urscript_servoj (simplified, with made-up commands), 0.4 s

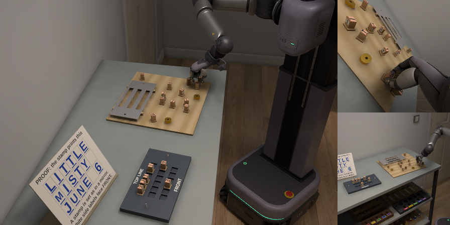R joints 88 63 73 131 -136 -95 121, 418 -205 38, 0 0 -100, 67 -75 0, 3, tips 13 28 104, 13 51 105, 5 37 61, -8 34 55. Torso joints 789. Base. Camera 1406 775 935, -51 -61 -61, -76 65 0
servoj([1.5405, 1.0998, 1.2684, 2.2936, -2.3662, -1.6631, 2.1058])
rq_move(244)
set_thumb([0.013, 0.028, 0.104])
set_index([0.013, 0.051, 0.105])
set_middle([0.005, 0.037, 0.061])
set_ring([-0.008, 0.034, 0.055])
set_torso([0.789])
set_base([0.000, 0.000, 0.0000])

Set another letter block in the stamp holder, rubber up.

servoj([1.6188, 1.0558, 1.3244, 2.2531, -2.2513, -1.7100, 2.0628])
rq_move(255)
set_thumb([0.014, 0.041, 0.100])
set_index([0.015, 0.039, 0.100])
set_middle([0.005, 0.037, 0.057])
set_ring([-0.008, 0.034, 0.052])
